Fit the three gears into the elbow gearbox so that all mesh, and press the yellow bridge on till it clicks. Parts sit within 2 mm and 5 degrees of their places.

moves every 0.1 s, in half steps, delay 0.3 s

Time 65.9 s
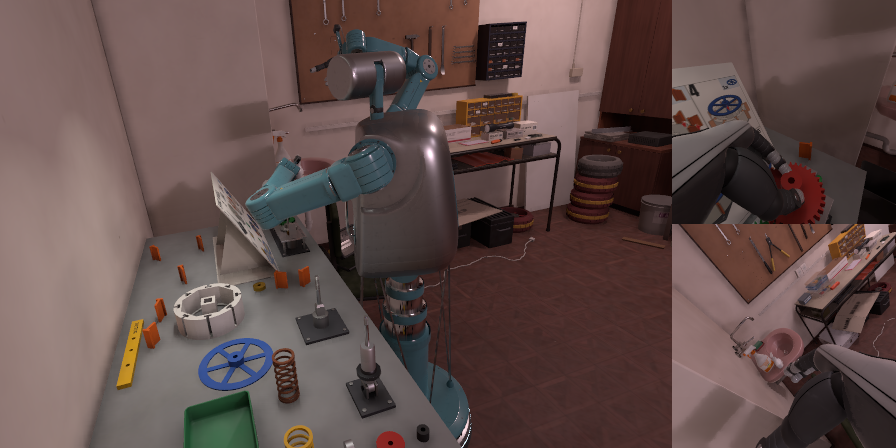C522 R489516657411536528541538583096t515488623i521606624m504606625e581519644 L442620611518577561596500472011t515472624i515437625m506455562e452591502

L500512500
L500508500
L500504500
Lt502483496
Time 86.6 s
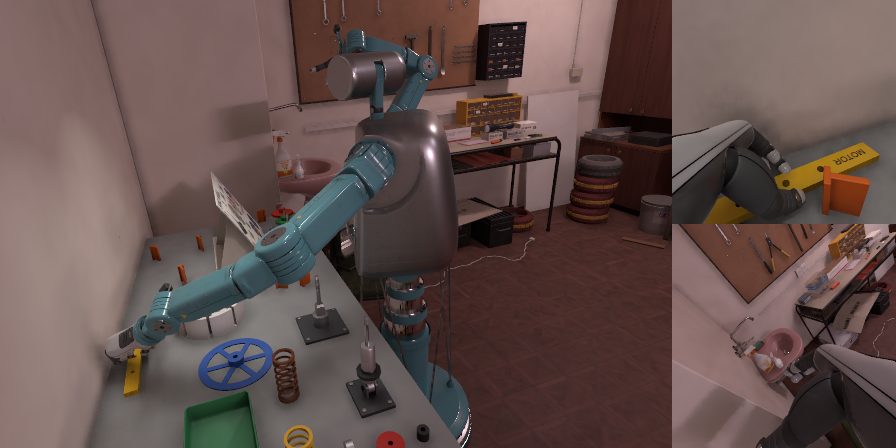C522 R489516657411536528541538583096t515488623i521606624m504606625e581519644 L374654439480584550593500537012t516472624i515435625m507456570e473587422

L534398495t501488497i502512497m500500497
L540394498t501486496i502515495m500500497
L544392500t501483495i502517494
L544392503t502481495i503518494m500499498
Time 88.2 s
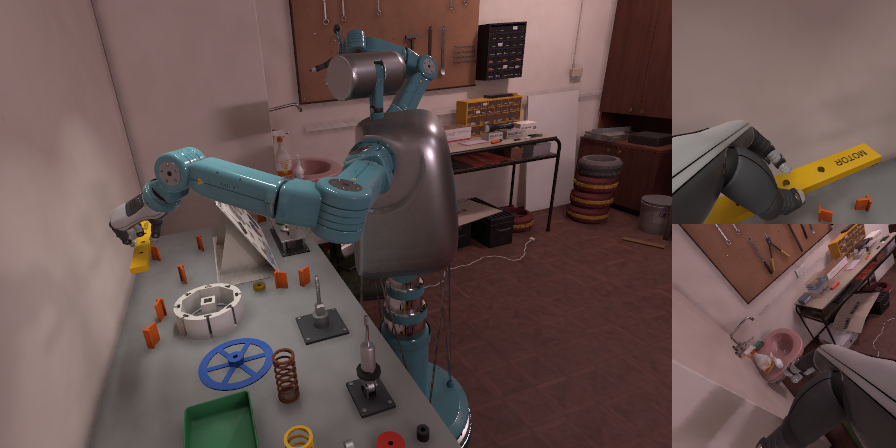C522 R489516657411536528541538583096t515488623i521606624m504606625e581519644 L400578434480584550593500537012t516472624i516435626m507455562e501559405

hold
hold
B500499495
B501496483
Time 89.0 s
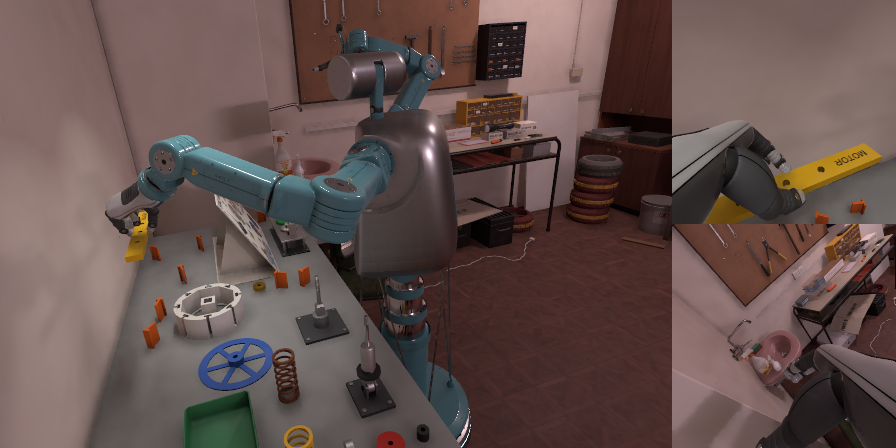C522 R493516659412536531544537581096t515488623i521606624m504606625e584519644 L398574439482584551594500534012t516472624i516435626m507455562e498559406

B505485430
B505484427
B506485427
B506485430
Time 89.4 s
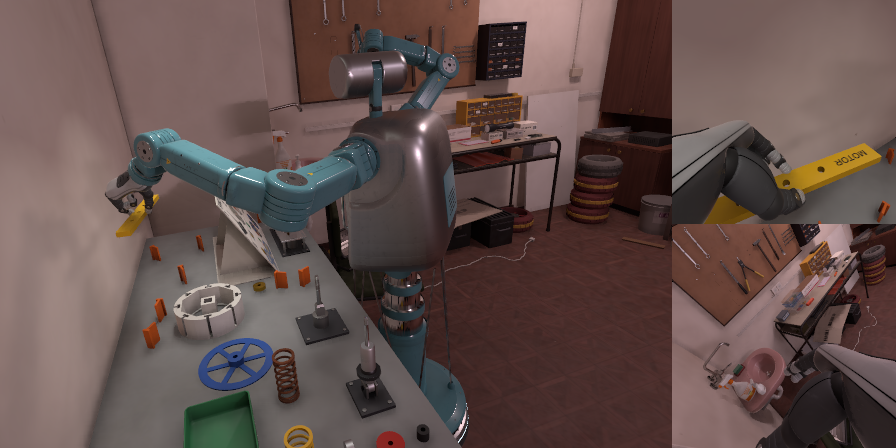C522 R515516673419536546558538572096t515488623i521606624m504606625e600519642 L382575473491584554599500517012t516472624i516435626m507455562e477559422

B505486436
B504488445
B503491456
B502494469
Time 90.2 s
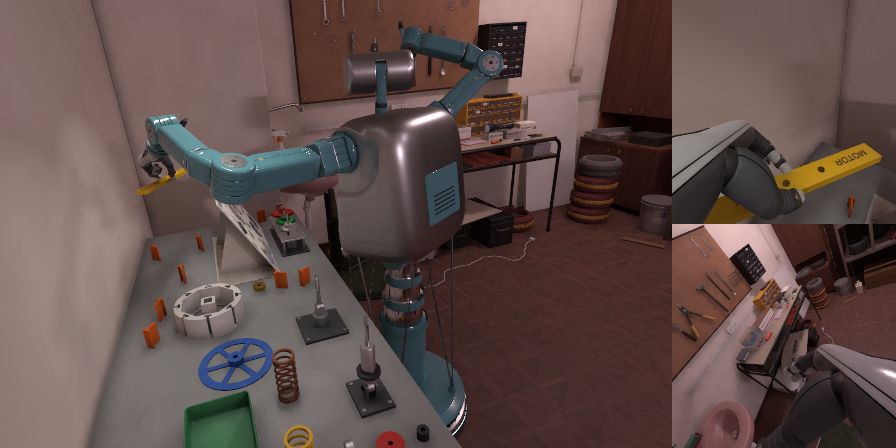C522 R563516687439536570579538549096t515488623i521606624m504606625e635519628 L371574542509584553599500483012t516472624i516435626m507455562e442559465

hold
hold
hold
hold
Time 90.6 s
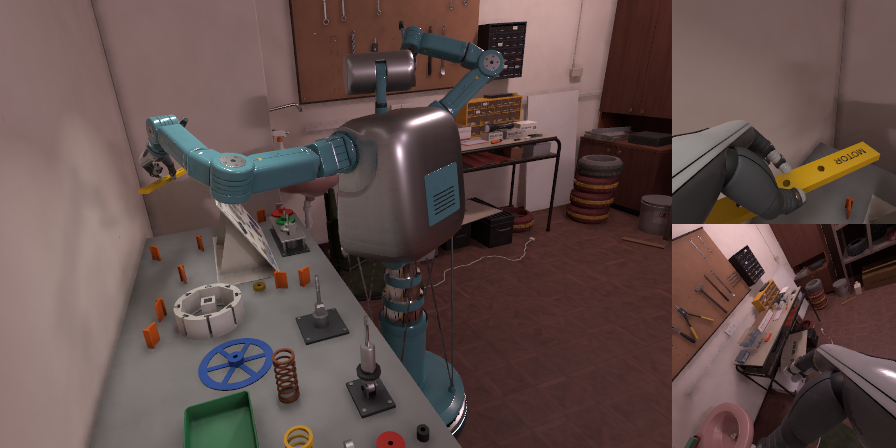C522 R563516687439536571579538549096t515488623i521606624m504606625e636519628 L371574543509584553598500483012t517472624i516435626m507455562e442559466

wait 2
Le497506500
hold
Le497506500
hold
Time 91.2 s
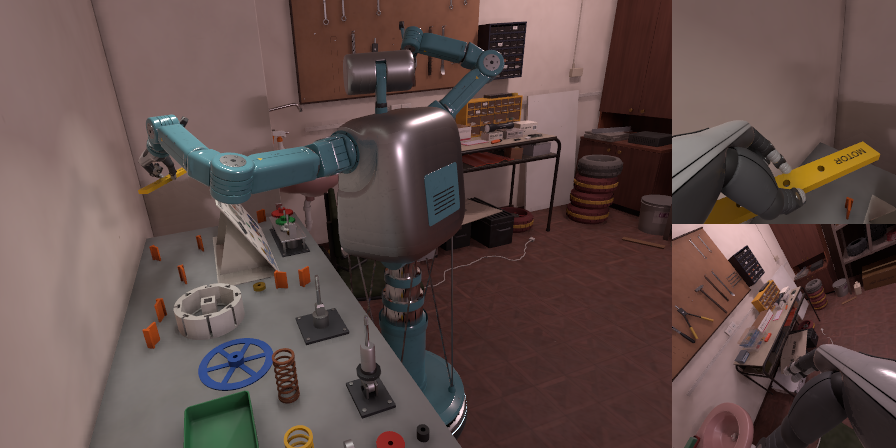C522 R563516687439536571579538549096t515488623i521606624m504606625e636519628 L371574543510584553598500483012t517472624i516435626m507455562e442559466

Le499502499
Le499502499
Le499502499
Le499502499
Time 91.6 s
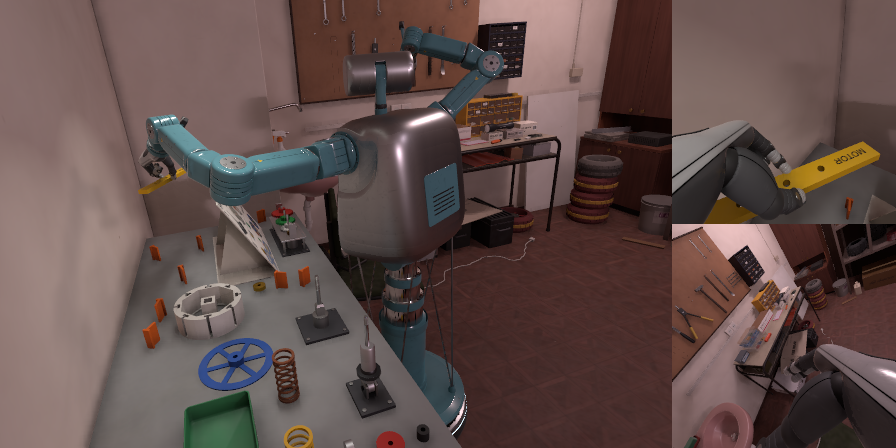C522 R563516687439536571579538549096t515488623i521606624m504606625e635520628 L371574543509584553598500483012t517472624i516435626m507455562e441560467

Le499502499
Le499502499
Le499502499
Le499502499
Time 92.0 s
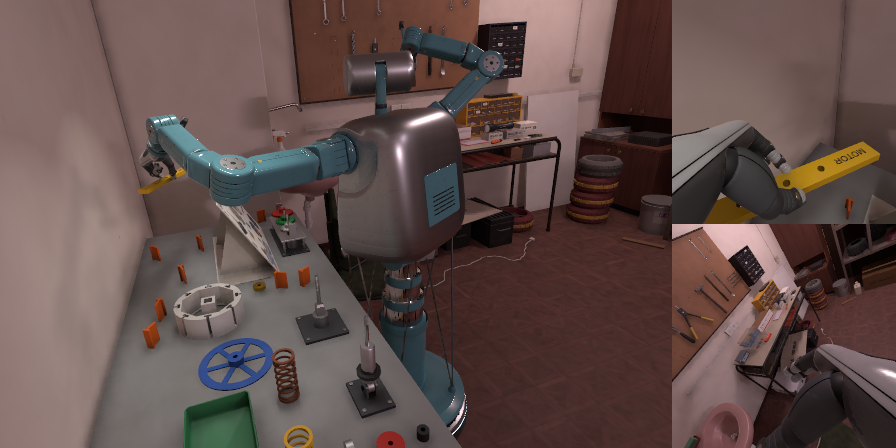C522 R563516687439536571579538549096t515488623i521606624m504606625e636519628 L371574543509584553598500483012t517472624i516435626m507455562e441561467

Le499502499
Le499502499
Le499502499
Le499500499
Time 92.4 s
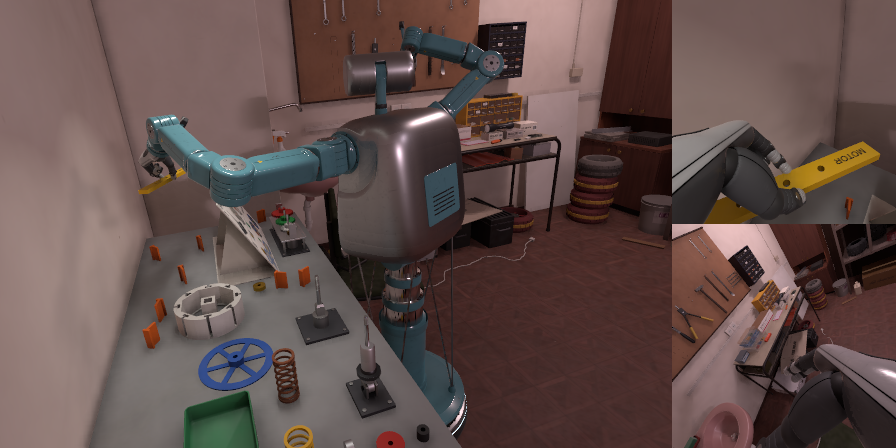C522 R563516687439536571579538549096t515488623i521606624m504606625e636520628 L371574543509584553598500482012t517472624i516435626m507455562e441561467

Le499500499
Le499502499
Le499502499
hold
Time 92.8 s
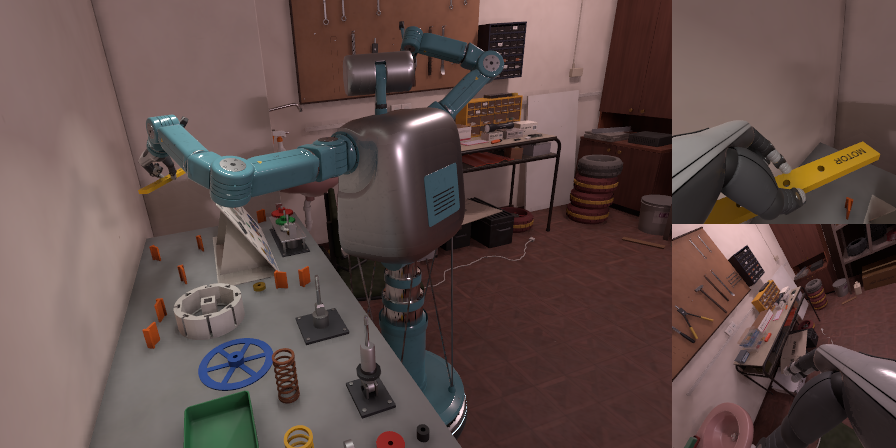C522 R563516687439536571579538549096t515488623i521606624m504606625e636520628 L371574543509584553598500482012t517472624i516435626m507455562e441561467

hold
L503494497500502500500
L509488495500504500500
L522484488500508500500
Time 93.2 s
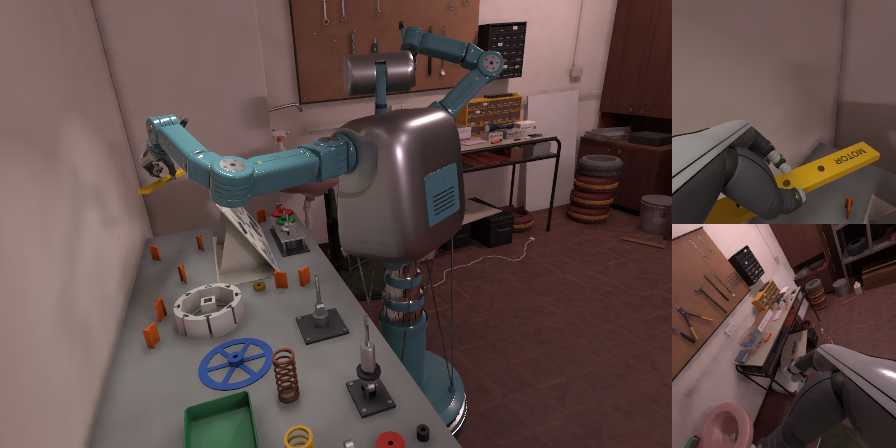C522 R563516687439536571579538549096t515488623i521606624m504606625e636519628 L371574543510584553598500482012t517472624i516435626m507455562e441562467

L539482483500514500500
L566482474500522500500
L592486466500530500500
L606490466500534500500
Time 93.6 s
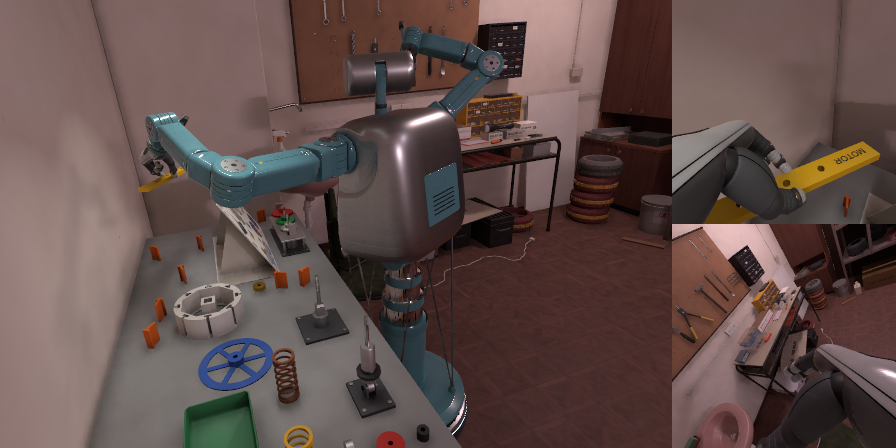C522 R563516687439536571579538549096t515488623i521606624m504606625e636519628 L373573542511584553598500480012t517472624i516435626m507455562e442562466

L610496471500538500500
L611500478500540497500e552516468
L611504483500540497500e543522476
L609508490500542497500
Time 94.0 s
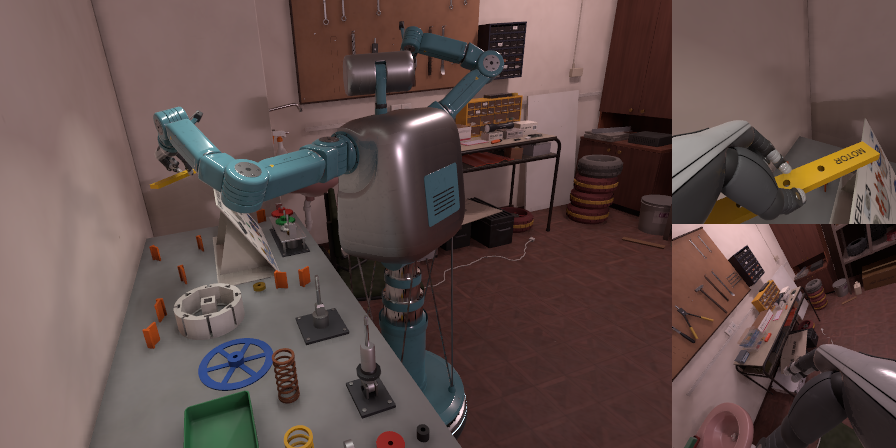C522 R563516687439536571579538549096t515488623i521606624m504606625e636519628 L390570535520584550592501462012t517472624i516435626m507455562e451563458

L606510499501542499500
L602514506499542499500
L597516516499542499500
L590518525500542497500
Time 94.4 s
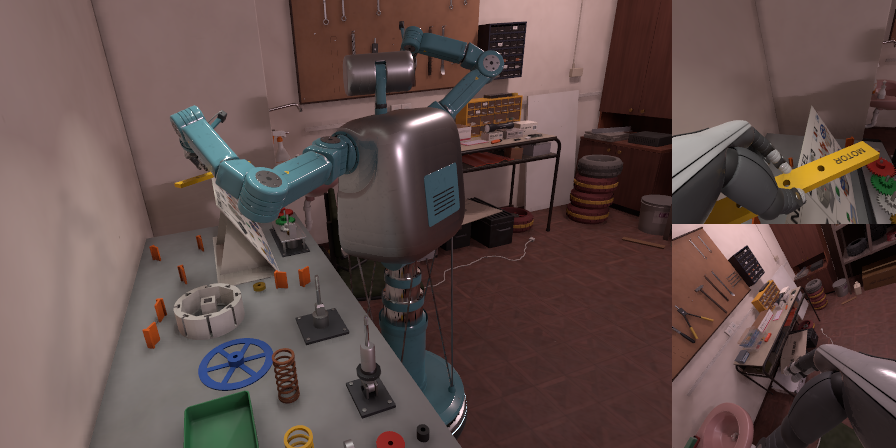C522 R563516687439536571579538549096t515488623i521606624m504606625e636519628 L414570532533584542578500438012t517472624i516435626m507455562e461567452

L584522534501542499500
L574526543500542500500e477502511
L565528554499540499500e460496519
L551528562500540497500e444490525
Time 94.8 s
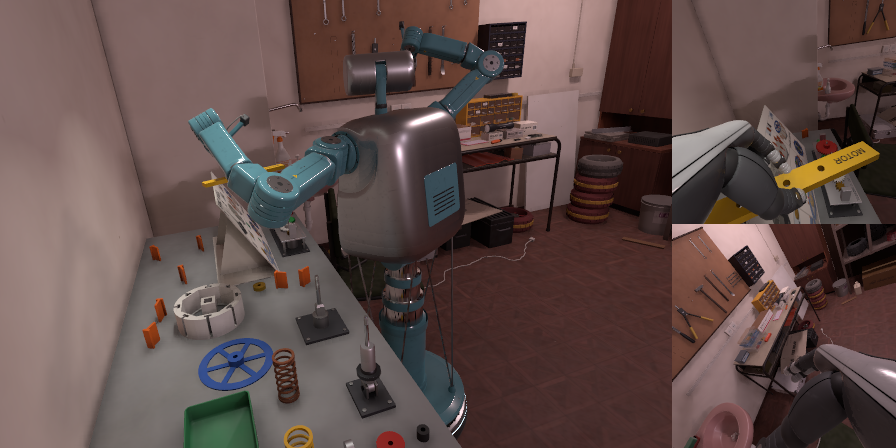C522 R563516687439536571579538549096t515488623i521606624m504606625e636519628 L434574534544584531557500418012t517472624i516435626m507455562e466569450

L540530566501540499500
L529532569501540499500
L522534570500540500500
L512534571500540500500
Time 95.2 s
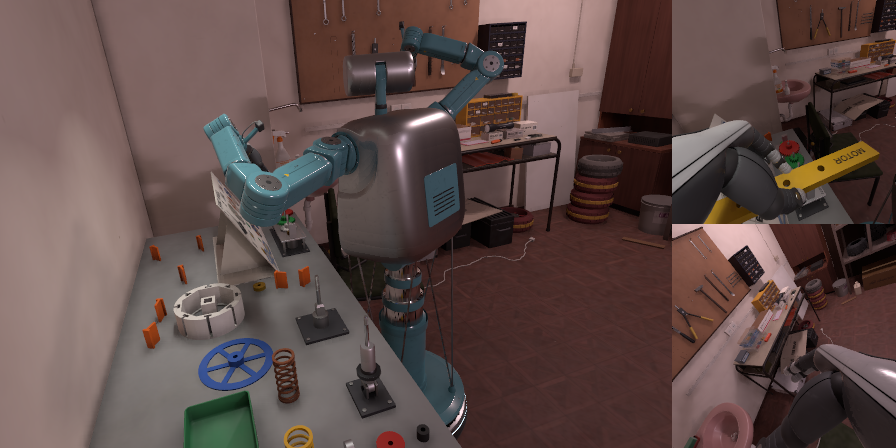C522 R563516687439536571579538549096t515488623i521606624m504606625e635520628 L448579544552584516531499405012t517472624i516435626m507455562e459568454

L508534570500540500500
L502532567500538500500
L498532565501538501500
L494534563503538500500
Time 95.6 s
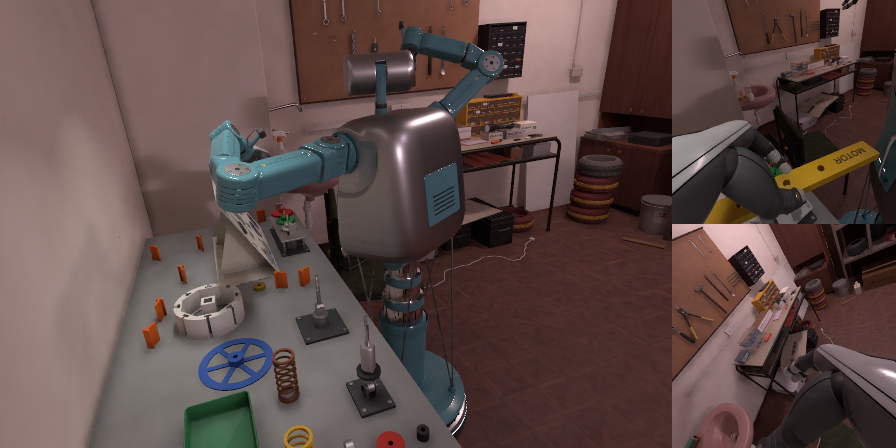C522 R563516687439536571579538549096t515488623i521606624m504606625e636519628 L453586558554584500502499400012t517472624i516435626m507455562e442563465

L494534561500540500500
L491534558500540500500
L491534555501540501500e466502601
L490536553501538501500e474504598
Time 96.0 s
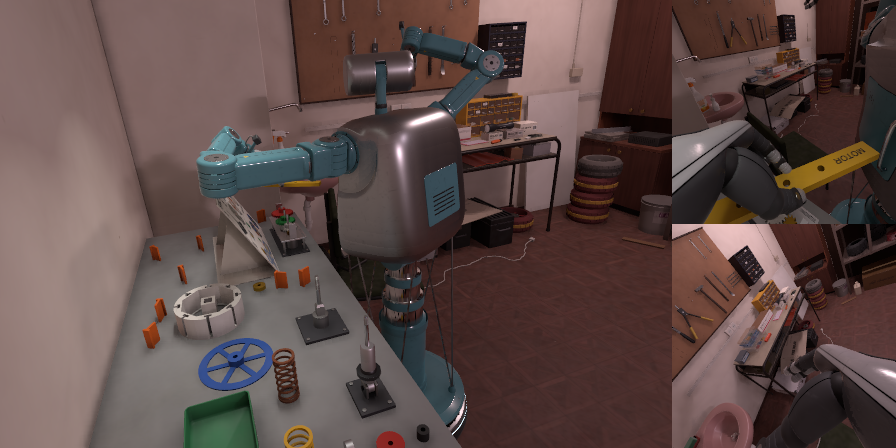C522 R563516687439536571579538549096t515488623i521606624m504606625e636519628 L453593571552584485473500404012t517472624i516435626m507455562e428561485

L490536551501538501500e481508600
L489538546500540500500
L489538544500540500500
L490538542500540500500
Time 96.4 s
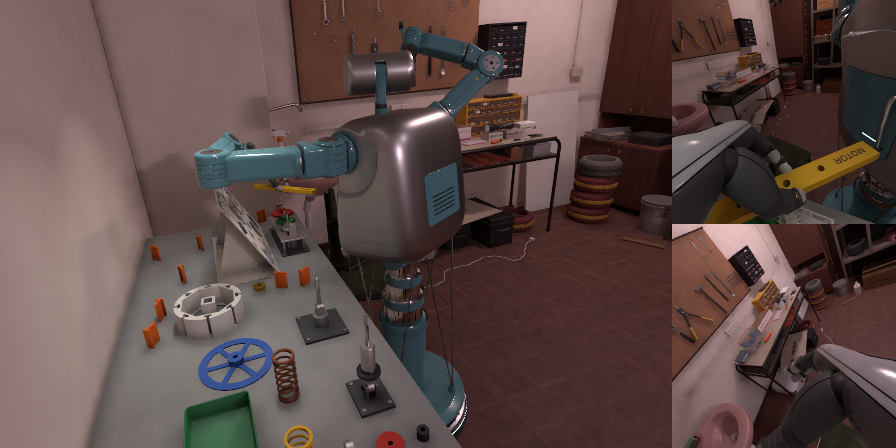C522 R563516687439536571579538549096t515488623i521606624m504606625e636519628 L451600582546584471447500415012t517472624i516435626m507455562e420562506

L492542538501540501500
L492544532501540501500
L494544528500538503500
L495542521499534501500
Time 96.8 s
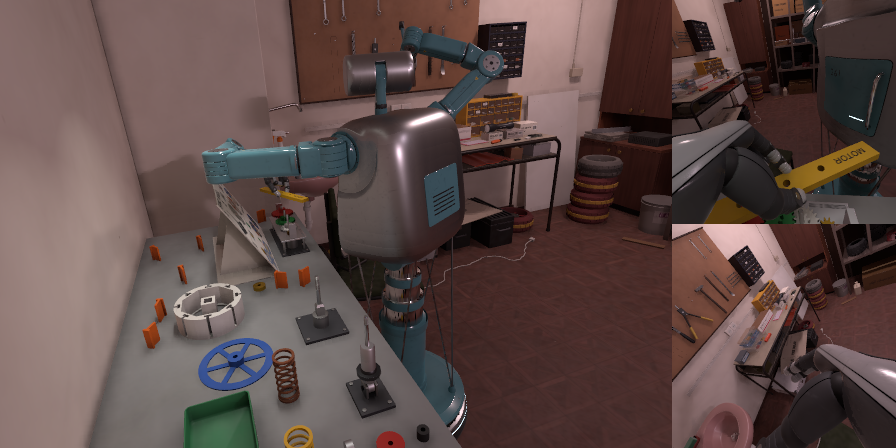C522 R563516687439536571579538549096t515488623i521606624m504606625e635520628 L449608591537584459425501434012t517472624i516435626m507455562e419566527

L500538514500530500500e520510556
L500528506501522501500
L500516503501514501500
L500508500
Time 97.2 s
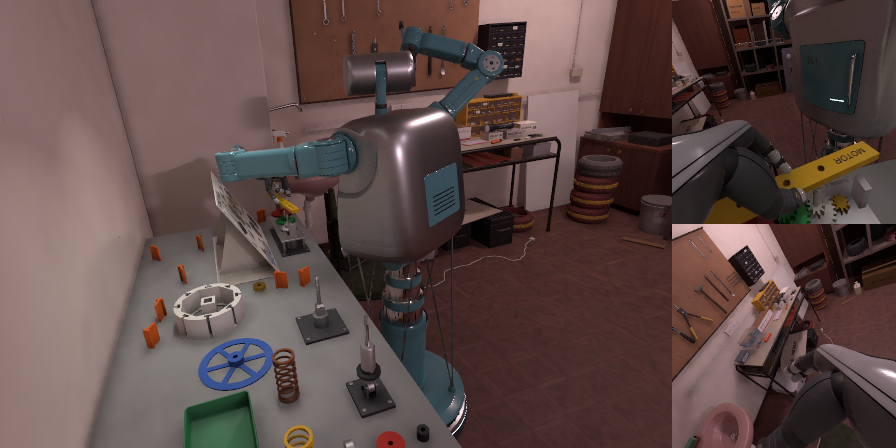C522 R563516687439536571579538549096t515488623i521606624m504606625e635519628 L447618596524584451410500457012t517472624i516435626m507455562e423571543

hold
hold
hold
L503504503500504500500
